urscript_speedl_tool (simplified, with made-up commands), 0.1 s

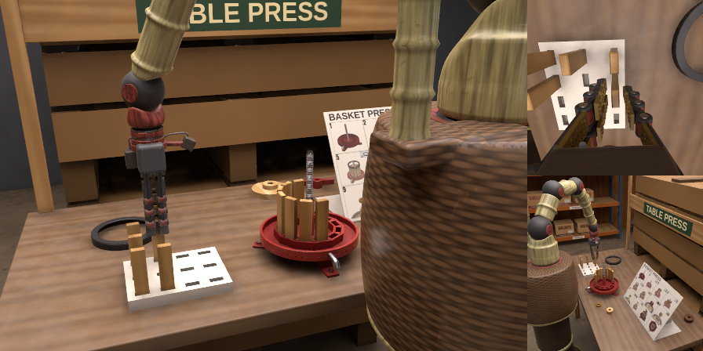R -233 416 925, 0 100 0, -33 0 95, 24. Base. Camera 526, -1 32 95, 100 2 0

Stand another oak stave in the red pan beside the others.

speedl(in_tool([0.000, 0.000, 0.000, 0.00, 0.00, 0.00]), a=5)
rq_move(254)
set_base([0.000, 0.000, 0.00])
